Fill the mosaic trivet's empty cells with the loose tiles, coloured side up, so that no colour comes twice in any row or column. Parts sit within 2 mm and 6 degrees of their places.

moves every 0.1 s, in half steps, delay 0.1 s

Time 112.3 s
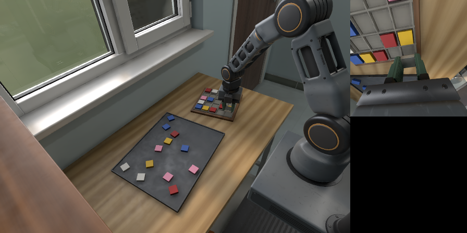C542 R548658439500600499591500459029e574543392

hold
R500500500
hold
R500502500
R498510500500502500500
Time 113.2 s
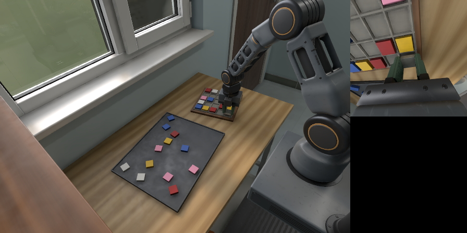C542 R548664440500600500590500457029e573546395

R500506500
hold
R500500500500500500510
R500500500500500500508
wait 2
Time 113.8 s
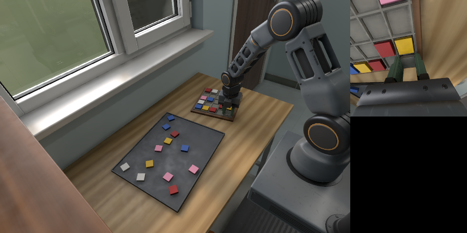C542 R548664440500600500590500457029e572546396

hold
hold
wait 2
R500490500
R498478498
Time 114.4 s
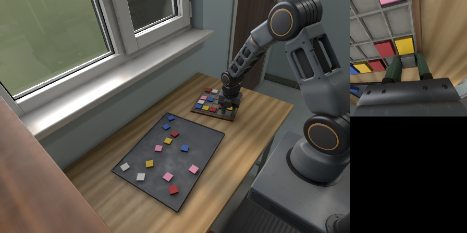C542 R548664440500600500590500457037e572546395

R488462495
R473454488
R450458475
R427468463
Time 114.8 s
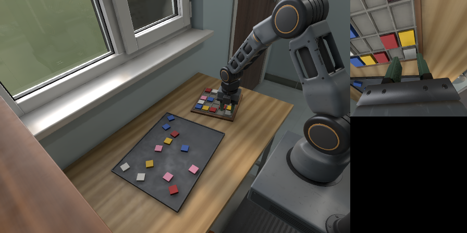C542 R542655437500600500590500457037e572542390

R411484456
R407494452500502500500
R405500450
R403500450
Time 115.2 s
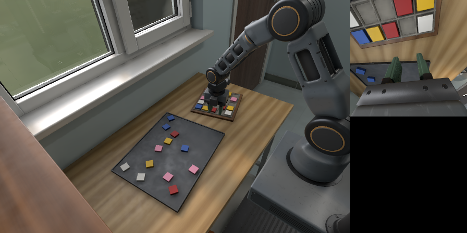C542 R523653427500600500590500456037e564542384

R405500450
R405500452
R405502452
R405504452
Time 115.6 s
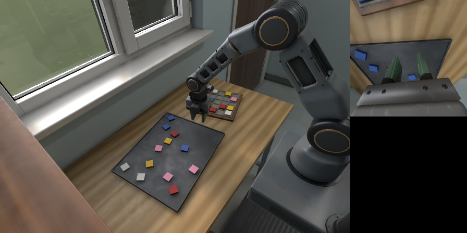C542 R506653418500600500590500456037e554547380

R407506452
R407508452
R415512455500502500500
R427518463
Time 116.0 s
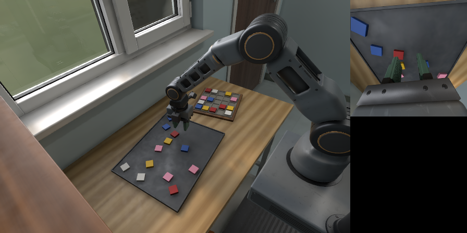C542 R484655407500600500590500456037e544554376

R444524472
R459528481
R477526489
R490520495
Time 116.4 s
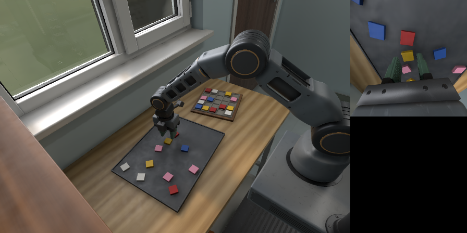C542 R475660402500600500590500455037e538561375

R498510498
R500504500
hold
hold
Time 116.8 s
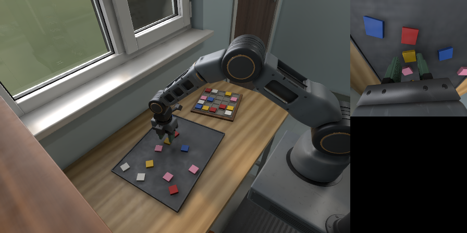C542 R474661402500600500590500455037e537561375

R502510500
R506520498498502500500
R506522498
R502518500500502500500
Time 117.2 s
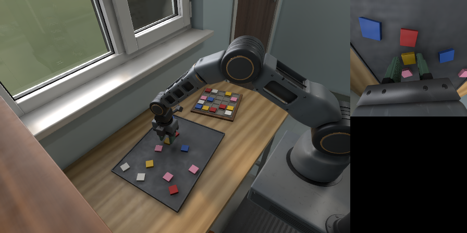C542 R475665402500600499589500455037e537563376

R500512500
R500508500
hold
hold
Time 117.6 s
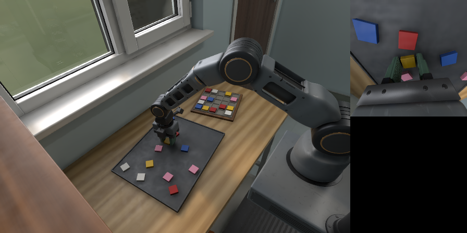C542 R475666402500600500589500454037e536564376

R500500500500500500488
hold
hold
hold
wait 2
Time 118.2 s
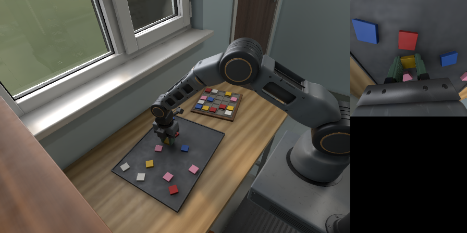C542 R475666402500600500589500454029e536564376

hold
R500498500500500500495
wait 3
R500490500
R502476502500498500500
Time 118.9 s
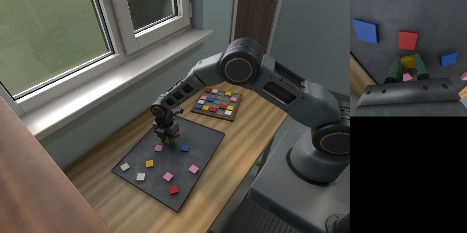C542 R475666402500600500589500454029e536563376

R509458509500488500500
R515450517500476500500
R530452530500466500500
R543462543500464500500
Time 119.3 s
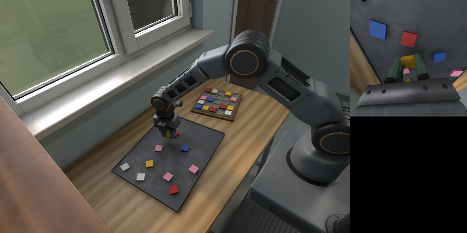C542 R480656406500600500596500472029e541557376

R552476553500462500500
R554488555500462500500
R556498554500462500500
R556498554500464500500
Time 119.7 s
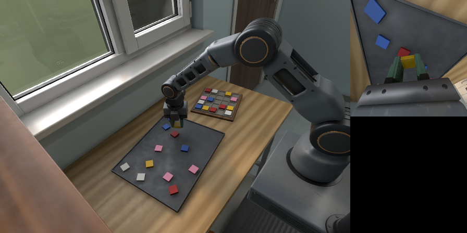C542 R490653416500600500600500495029e548553381

R556500554500464500500
R554500555500462500500
R554500555500462500500
R556500554500462500500
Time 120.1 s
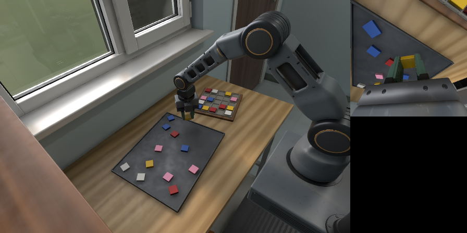C542 R503653429499600499597501525029e553551386

R556500554502462500500
R554500557502462500500
R554500555500462498500
R556500554500462498500
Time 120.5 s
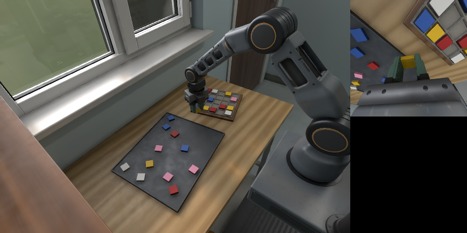C542 R513653439500600500588500548029e558551391

R556500554500462500500
R554502555500462500500
R554504555500464500500
R556504554500462500500
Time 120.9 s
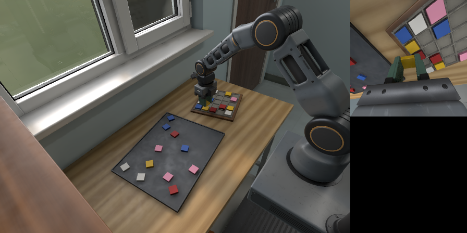C542 R526654452500600499570501572029e563552397

R556506554502462500500
R554510553502464500500
R545516545500468500500
R537516538500472500500
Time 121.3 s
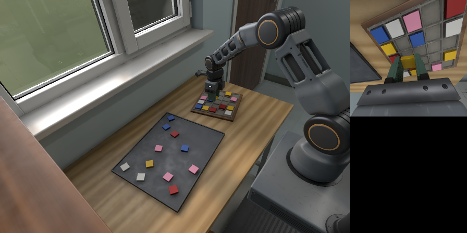C542 R536656462500600499549501587029e568555403

R524518525500480500500
R513516513500490500500
R506512504500496500500
hold
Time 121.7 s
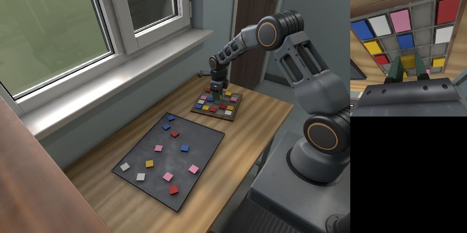C542 R539659465500600499543501590029e569557406

hold
hold
R500510500502500500500
R500522500
R502526498
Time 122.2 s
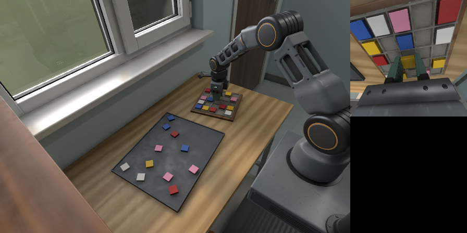C542 R539662465500600500543500590029e569558406

R502520500
R500512500
R500508500
hold
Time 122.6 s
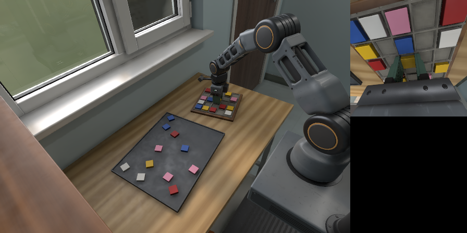C542 R539664465500600501543500590029e568560407

R500500500500500500510
R500500500500500500508
hold
hold
hold
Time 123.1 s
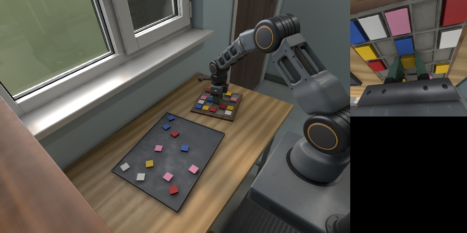C542 R539665465500600501543500590038e568560407

hold
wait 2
R500490500
R500476496
R493460486500498500500
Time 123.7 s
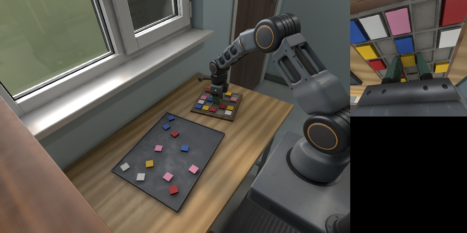C542 R539661464500600501543500590037e569558406

R482454473500496500500
R467458448500496500500
R455470425500494500500
R446482411500494500500
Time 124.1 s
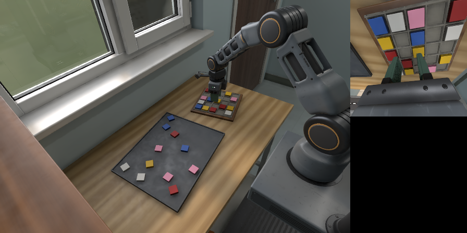C542 R533654454500600501540499592037e567551398

R442492408498494500500
R442500406498494500500
R442500404
R442500404500496500500
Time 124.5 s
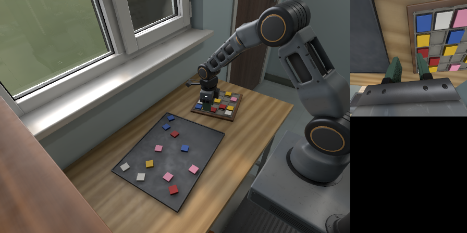C542 R520653435500600501536499593037e562546388

R442500406500494500500
R442500406498492500500
R442500406498494500500
R442504406498494500500
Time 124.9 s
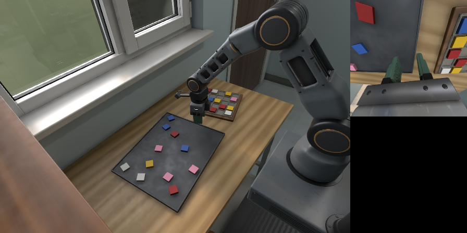C542 R508653415500600500532500595037e557544379

R444508407500494500500
R448512415500494500500
R455516425498496500500
R464522442498496500500
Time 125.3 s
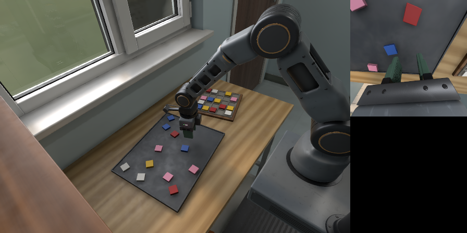C542 R497656397500600500528499596037e551545371

R473526458
R484526475
R493520488
R498512496
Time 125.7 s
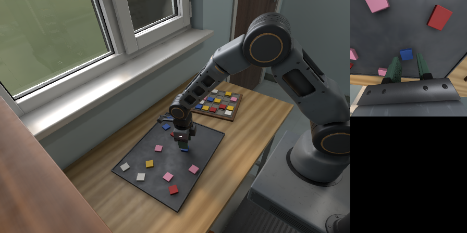C542 R493661390500600500527500596037e546548370

R498504498500498502500
R500500500
hold
hold
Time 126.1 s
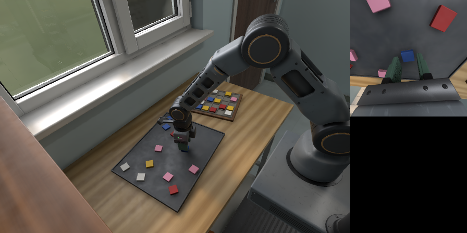C542 R493661390500600500526500596037e546549370

hold
R500510500500502500500
R498520498
R498524498
R498520500
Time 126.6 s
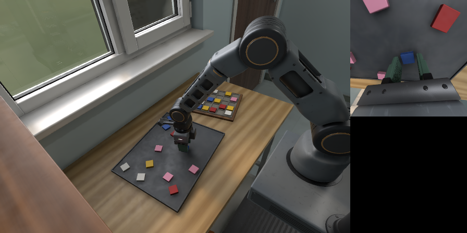C542 R493664390500600500527500596037e545550370

R500512500
R500506500
hold
hold
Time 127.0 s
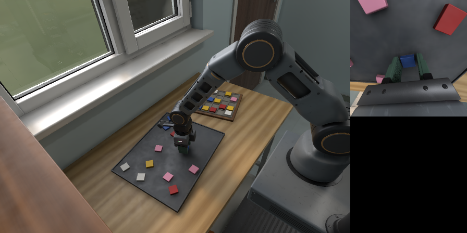C542 R493666390500600500527500596037e544551370

R500500502500500500488
hold
R500500500
hold
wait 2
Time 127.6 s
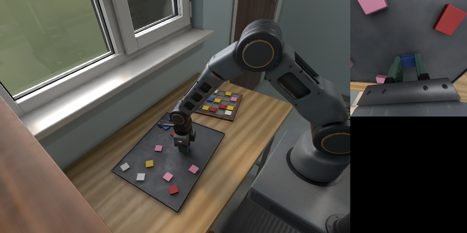C542 R493666390500600500527500596029e544551370

hold
R500500500500500500495
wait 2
R500488500
R502474502
R509458511500502500500
R516448527500504500500
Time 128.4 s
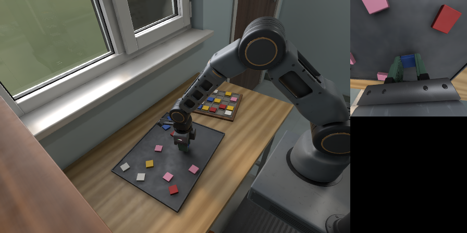C542 R493661391500600500528500596029e546549370

R531450552500506498500
R547462573500506498500
R558480588500506500500
R560492594500506500500
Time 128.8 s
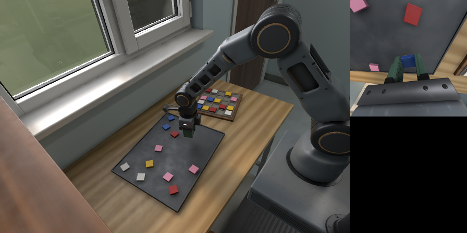C542 R504653407500600500532500595029e554544375

R560500596500506500500
R560502596500506500500
R562502596500506500500
R560500596502506498500
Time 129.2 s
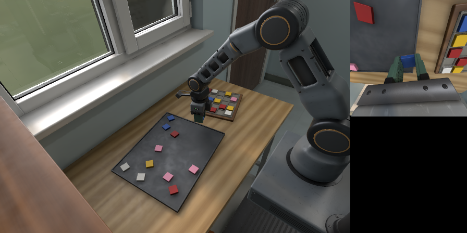C542 R517653427499600499536501593029e560545384

R561502598502506498500
R560504596502506500500
R556508589500506500500
R549510577500506500500
